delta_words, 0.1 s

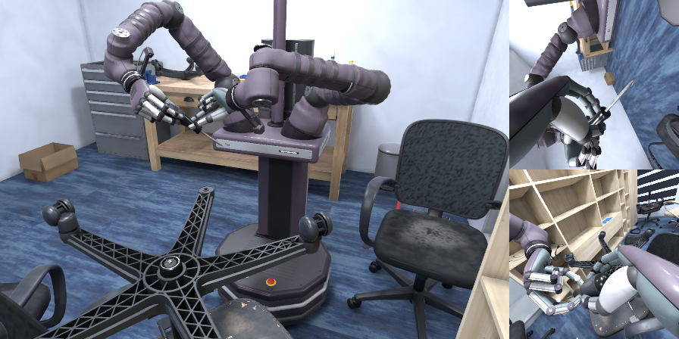R -208 239 892, 80 60 0, 0 0 -100, 27, tips 15 20 140, 23 61 141, 6 63 140, -9 36 57, -23 35 53. L -170 264 894, -88 47 0, 0 0 -100, 15, tips 16 -26 140, 24 -54 140, 7 -57 140, -9 -37 57, -23 -35 52. Camera 1370, 0 41 91, 100 0 0

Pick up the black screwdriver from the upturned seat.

R close 15t503534489i498482494m500484493r500500500l500499500 L right 0 tipaway 0 close 14t500469490i497516493m499517490r500500500l500501501
